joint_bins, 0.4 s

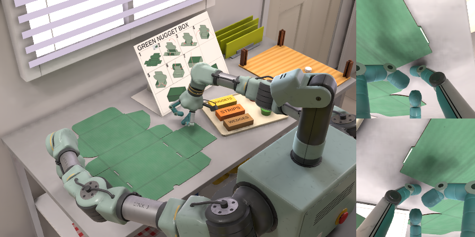R joints 70 24 -66 44 100 -88 -50, 690 -246 13, 19 19 -96, -4 98 18, 11, tips 0 3 145, 16 9 109, -16 9 108. L joints 70 23 -65 43 99 -88 -50, 692 238 13, 18 -18 -97, 3 98 -18, 11, tips 0 -3 145, 16 -10 109, -16 -10 108. Torso joints 410. Base. Camera -343 708 1164, 58 -52 -63, -67 -75 0

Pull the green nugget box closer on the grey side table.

128 127 128 127 128 128 127 20 128 125 130 128 128 128 128 128 128 128 127 128 126 128 128 127 22 128 131 130 128 128 128 128 128 128 128 128 128 128
